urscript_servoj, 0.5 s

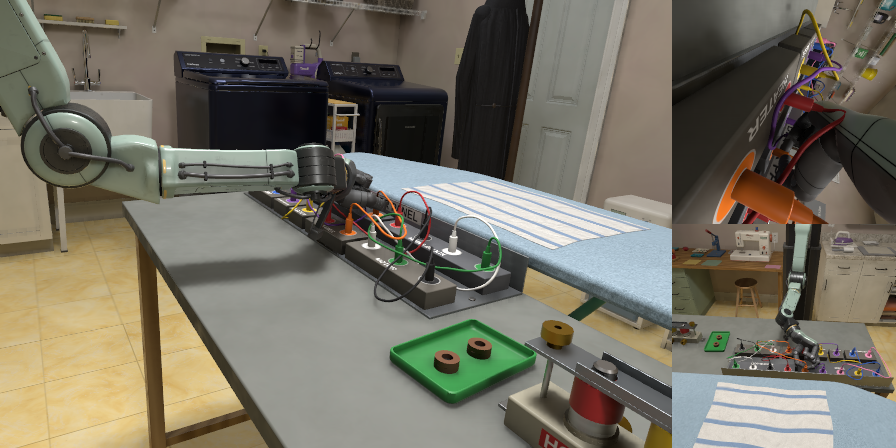R joints 9 16 73 65 -46 -149, 774 31 51, 92 -7 -39, 8 100 0, 0, tips 20 43 128, 24 67 132, 8 54 76, -13 52 67. Torso joints 684. Base. Camera 183 -773 329, 50 81 -31, 86 -50 6
servoj([0.1552, 0.2811, 1.2748, 1.1398, -0.8049, -2.5969])
rq_move(255)
set_thumb([0.020, 0.043, 0.128])
set_index([0.024, 0.067, 0.132])
set_middle([0.008, 0.054, 0.076])
set_ring([-0.013, 0.052, 0.067])
set_torso([0.684])
set_base([0.000, 0.000, 0.0000])

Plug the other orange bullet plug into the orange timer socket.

servoj([0.1543, 0.2675, 1.3203, 1.1040, -0.8170, -2.5601])
set_thumb([0.027, 0.072, 0.110])
set_index([0.032, 0.039, 0.111])
set_middle([0.008, 0.054, 0.075])
set_base([0.000, 0.000, -0.0005])
